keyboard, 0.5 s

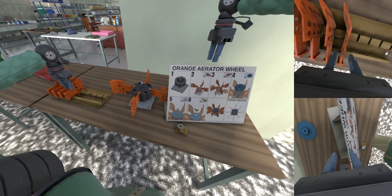R 327 176 498, 0 99 -15, -3 -15 -99, 40. L -508 372 523, 0 100 0, 96 0 -27, 36. Base. Camera 474, 0 66 75, 100 0 0

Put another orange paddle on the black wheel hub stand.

L> f29
